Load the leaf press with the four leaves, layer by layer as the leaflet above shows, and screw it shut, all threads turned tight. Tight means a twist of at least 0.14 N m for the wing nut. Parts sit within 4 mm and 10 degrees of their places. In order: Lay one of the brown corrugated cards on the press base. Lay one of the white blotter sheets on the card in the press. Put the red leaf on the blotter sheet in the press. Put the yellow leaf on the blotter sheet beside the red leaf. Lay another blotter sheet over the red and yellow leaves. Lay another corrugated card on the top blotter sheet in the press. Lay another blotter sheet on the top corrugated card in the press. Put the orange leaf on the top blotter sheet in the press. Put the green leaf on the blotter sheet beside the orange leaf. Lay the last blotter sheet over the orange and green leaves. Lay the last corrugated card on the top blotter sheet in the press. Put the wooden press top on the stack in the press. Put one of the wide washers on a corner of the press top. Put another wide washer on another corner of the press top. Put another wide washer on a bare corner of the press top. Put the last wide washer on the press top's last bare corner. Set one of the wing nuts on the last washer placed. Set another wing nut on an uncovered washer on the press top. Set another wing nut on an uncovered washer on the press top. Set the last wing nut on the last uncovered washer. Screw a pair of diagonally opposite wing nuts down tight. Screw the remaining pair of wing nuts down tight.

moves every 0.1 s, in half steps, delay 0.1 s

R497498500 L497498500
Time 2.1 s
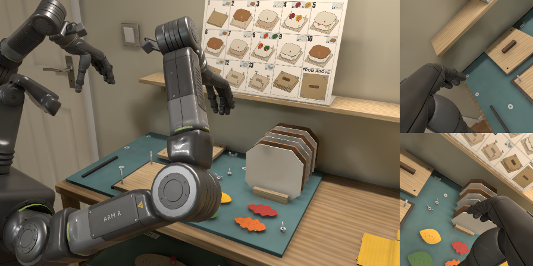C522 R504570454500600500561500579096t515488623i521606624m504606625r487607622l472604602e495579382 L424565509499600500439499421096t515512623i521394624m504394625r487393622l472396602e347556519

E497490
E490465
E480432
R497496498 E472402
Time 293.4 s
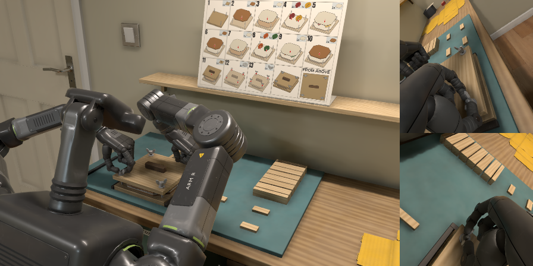C522 R492625496496599517595509470001t511535607i520558607m507544563r490543556l478542551e512574430 L444626485512599492409515538001t526464606i519441610m506455562r490458556l478458551e344605490

R501498497
L502496495501504502500
L502496492501514502500
L503496489501524502500
L505496488503530501500
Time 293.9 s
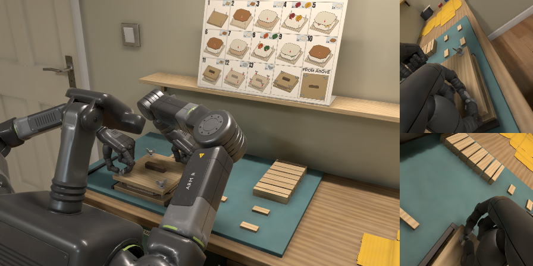C522 R492625496496599516595509470001t511535607i520557607m507544563r490543556l478542551e512574430 L444626484511599491412514545001t527464606i519441610m506455562r490458556l478458551e346605491

L503496489503532501500
L500496488502522499500
R501498497500500500500 L501498497500492500500
hold
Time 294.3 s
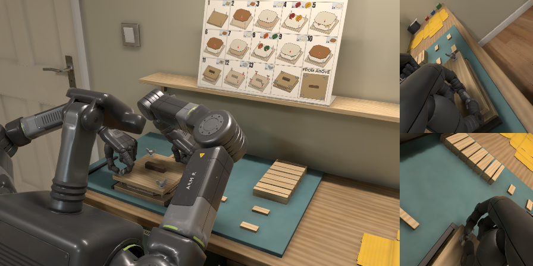C522 R492625496496599516595509471001t511535607i520557607m507544563r490543556l478542551e512574429 L444626485511599491416514552000t529463606i519441610m506455562r490458556l478458551e348605492

hold
L502496495
hold
R501498497502486499500t507508496i500494498 Lm500500501
R503498496502448492500t501501500i500499500 Lt491495497i501506494m500501504r500501502l501501502
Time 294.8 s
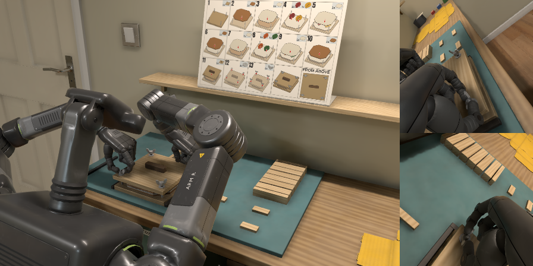C522 R492625496496599516596509472001t511535607i520558607m507544563r490543556l478542551e513574429 L444626485512599492414514549000t528463606i519441610m506455562r490458556l478458551e348605492

R503496496505428488500t500499500i500501500 L501496493499488503500t490503500i500499497m500502508r500502506l501502505
R503492496504446491500t499498500i500502500 L500496488493450508500t490506501i499495498m500500506r500502509
R501488497502472495500t499497500i500503500 L500494488492430509500t489507501i499495498m500500506l500501503
R499480498501480497500t500497500i500504500m500500501r500499501l500500501e505488488 L500492491494450506500t490506501i499496499m500500505r500500504l500500502e475484484
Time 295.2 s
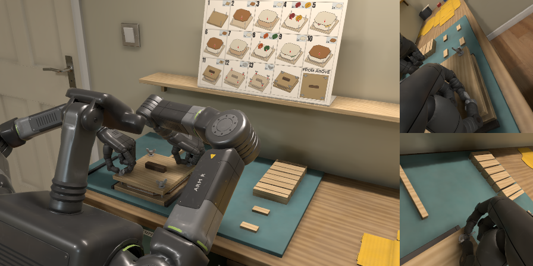C522 R493625496496599517599502511003t512533607i520559607m507544563r490543556l478542551e520572424 L444625484510599491405512528006t523468606i518438608m507456570r490460564l479460556e343604489

R500474496501476497500t503497500i499504500m500499505r500498504l500499504 L498490497497474502500t493504500i500498499l500500502
R499472489500468496500t504498499i498503500m500500506l500499503 L499484498498482501500
R493474479500460496500t504499499m500500506r500499506l501498505 L501480502499478503500i500501500l500500502
R483472466500452496500t503500500m499500506l500500503 L506476506499474503500t499499499
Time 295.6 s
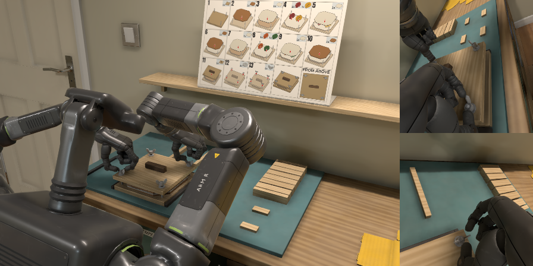C522 R492620495496599516595499530008t515530606i518563607m507544568r490541560l478541554e524569419 L444623483510599491401511506012t515473607i518435607m507457574r490460566l478460558e341601487

R476472454500446496500r500499504l500500503 L514476520498468501500
R472476447498442497500m500500502r500500502e542494453 L526480543500460500500t500497498l501501501
R471484445498440497500m500500501r500500502e544498452 L538486564503456498500t502498500e527476512
R472490442498440497500m500500501r500500502l501499502 L549490578505450497500t503498500e540470514
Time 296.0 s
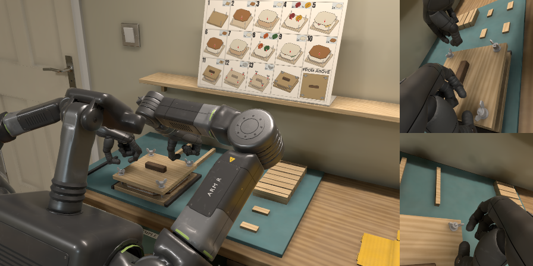C522 R487615486493599513576497565008t517530607i518564608m506544573r490540564l478540558e532568409 L448619490512599493403510480010t515471606i518436607m507457574r490460566l479461560e345598489

R472494442499442498500 L553492585504448495500
R470504443498440501500m500500501 L553494585504450495500
R470508443498440501500 L545494576505458497500
R471510445500444500500e542530469 L531496551505470497500
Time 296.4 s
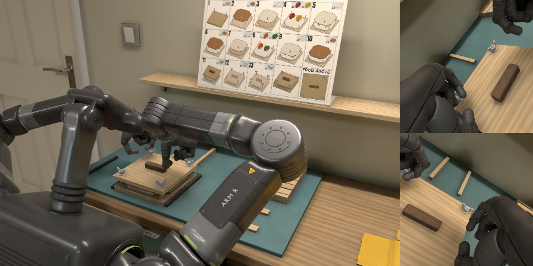C522 R481615474490599508541497591008t517530607i518564608m506543574r490540566l479539560e542573402 L458618508516599500416514448009t518470606i518436607m507457574r490460566l479461560e355593492

R475510452500450500500e535528473 L518496529503482498500
R482508464501462502500e528526480 L509496511
R490506478499478503500
hold
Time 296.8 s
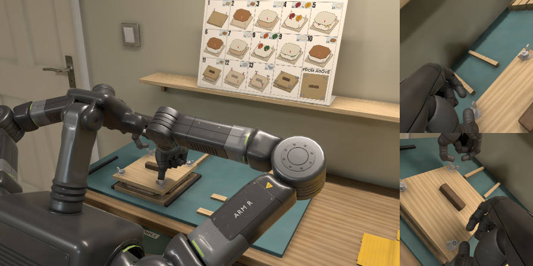C522 R476618465488599505510496599008t517530607i518564608m506543574r490540566l479539560e548577397 L462618514516599504423515439009t518470606i518436607m507457574r490460566l479461560e358591493

R498498497500498500500
hold
hold
L501498497500498500500
hold
